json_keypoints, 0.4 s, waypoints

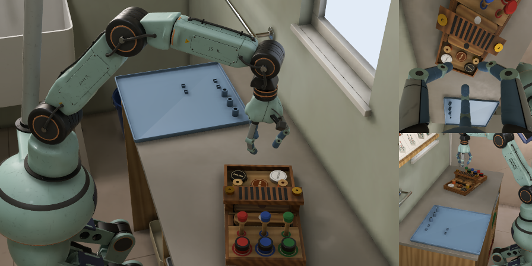R 466 -297 208, 0 -1 -100, -91 42 -1, 55, tips 0 -36 146, 31 17 147, -31 17 147. Base. Camera -55 -1416 1189, 24 75 -61, 95 -30 0
{"arm": {"points": [466.0, -296.4, 328.2, 500.5, -313.2, 208.5, 432.4, -281.4, 208.0], "thumb": [0.0, -35.9, 146.4], "index": [31.0, 17.3, 147.0], "middle": [-30.9, 17.3, 146.6]}, "base": [0.0, 0.0, 0.000]}

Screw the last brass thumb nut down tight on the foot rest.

{"arm": {"points": [445.2, -268.0, 334.3, 479.1, -283.9, 214.2, 410.4, -252.6, 214.4], "thumb": [0.0, -36.6, 146.7], "index": [31.6, 17.0, 146.9], "middle": [-31.1, 17.6, 146.7]}, "base": [-0.6, 0.0, 0.000]}
